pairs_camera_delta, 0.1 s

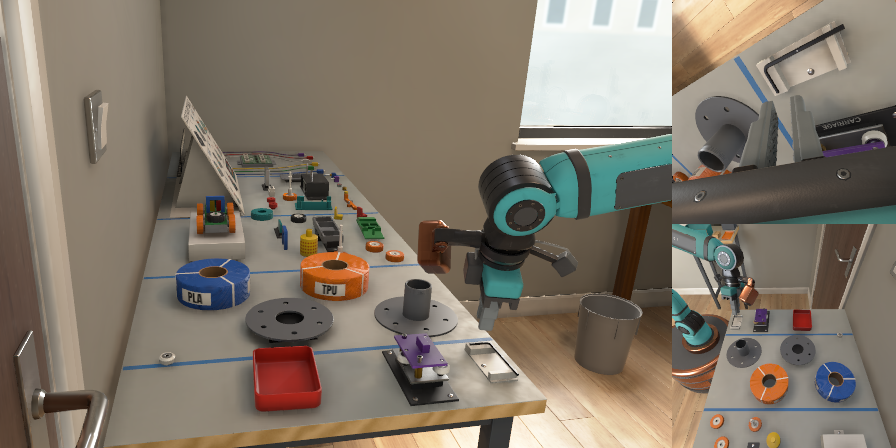R 227 141 882, -2 80 61, -9 60 -79, 13. Base. Camera 494, 4 -95 -32

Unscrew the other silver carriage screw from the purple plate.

position x=-22 y=-5 z=-5 rotation rx=-4.6 ry=+32.6 rz=+12.3
